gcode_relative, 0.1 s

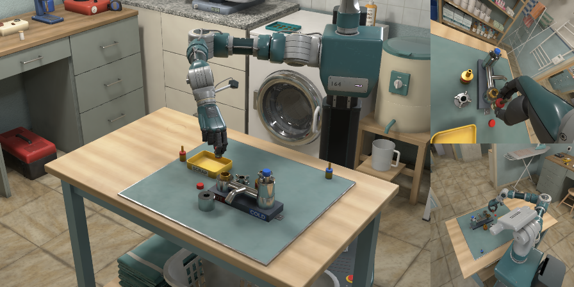R 489 -349 150, 0 1 -100, 83 55 0, 15, tips 15 31 124, 23 63 125, 6 60 125, -10 43 56, -22 42 51. Base. Camera 2014 59 1001, -85 -23 -47, -26 97 -1

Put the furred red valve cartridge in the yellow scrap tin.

G91 G1 X-14.0 Y-10.1 Z-4.1 A0.1 B-0.1 C-3.8 S0.7
